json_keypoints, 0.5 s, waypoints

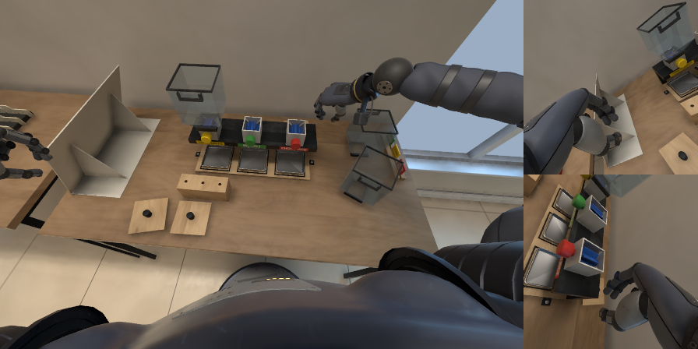R 562 -300 971, 23 -21 -95, 64 77 -1, 22, tips 15 28 125, 24 65 126, 6 65 125, -10 40 66, -22 39 60. L 409 399 1085, 24 -5 -97, -95 17 -25, 18, tips 15 -30 124, 23 -63 125, 6 -64 125, -10 -40 66, -21 -39 60. Base. Camera 116 -10 1405, 52 -8 -85, -16 -99 0
{"right": {"points": [534.3, -275.0, 1085.1, 549.0, -315.8, 971.2, 575.9, -283.6, 970.9], "thumb": [15.1, 28.2, 124.6], "index": [23.7, 65.1, 125.6], "middle": [6.1, 65.2, 125.5], "ring": [-9.9, 40.4, 66.2], "little": [-21.6, 38.7, 59.7]}, "left": {"points": [379.8, 404.5, 1201.2, 390.6, 402.3, 1080.2, 427.0, 395.8, 1089.6], "thumb": [15.1, -30.2, 124.2], "index": [23.2, -63.1, 124.8], "middle": [5.7, -63.8, 124.8], "ring": [-9.6, -40.2, 65.9], "little": [-21.5, -38.8, 59.8]}, "base": [0.0, 0.0, 0.000]}

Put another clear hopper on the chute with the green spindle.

{"right": {"points": [600.3, -429.7, 1057.9, 588.9, -473.3, 944.8, 599.2, -433.8, 936.2], "thumb": [15.5, 28.0, 124.4], "index": [23.3, 65.3, 125.8], "middle": [6.0, 65.9, 125.8], "ring": [-9.9, 40.4, 66.5], "little": [-21.4, 39.0, 60.2]}, "left": {"points": [369.6, 416.0, 1197.7, 381.9, 414.0, 1076.8, 418.2, 407.6, 1086.7], "thumb": [15.0, -30.3, 124.2], "index": [23.1, -63.1, 124.8], "middle": [5.9, -64.6, 124.7], "ring": [-9.7, -40.2, 65.5], "little": [-21.0, -39.0, 59.1]}}
